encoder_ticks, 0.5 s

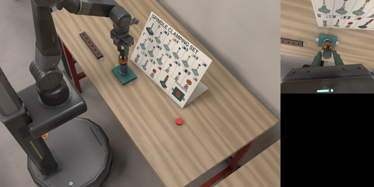R joints -1 20 103 1 58 166, 435 -56 1042, 0 1 -100, 25 -97 -1, 38. Torso joints 499. Base. Camera -71 -977 2249, 30 46 -83, 83 -55 0
2036,2271,3219,2054,2703,3938,38,499,0,0,2048

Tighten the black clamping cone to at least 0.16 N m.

2034,2273,3219,2047,2704,3279,38,499,0,0,2048
